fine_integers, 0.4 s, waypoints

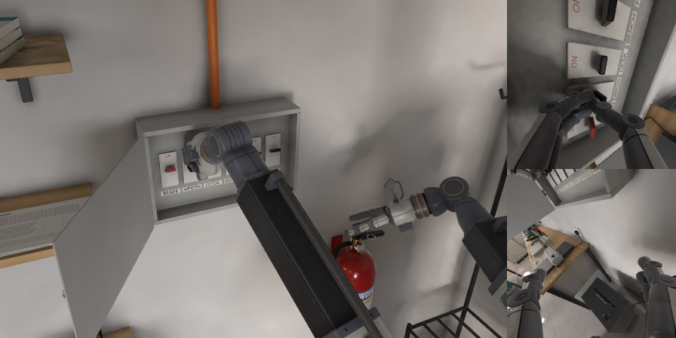R 646 -44 1176, 45 78 -44, 68 -62 -40, 126, tips 0 -75 146, 12 74 147, -12 74 147. L 822 301 1339, 82 8 -56, -56 -6 -83, 0, tips 0 3 144, 12 -5 146, -12 -5 146. Camera -118 548 1833, 81 -35 -47, -39 -92 0
64638,-4430,117614,-20903,-6367,-9940,12610,0,-7488,14559,1151,7361,14675,-1151,7361,14675,82190,30135,133886,-16976,15359,-8149,0,0,279,14427,1151,-462,14621,-1152,-509,14624

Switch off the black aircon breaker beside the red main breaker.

64679,-4425,117597,-20899,-6371,-9946,12610,0,-7487,14560,1151,7360,14675,-1152,7360,14675,82220,30171,132988,-16973,15360,-8150,16,0,293,14361,1152,-399,14567,-1151,-446,14563
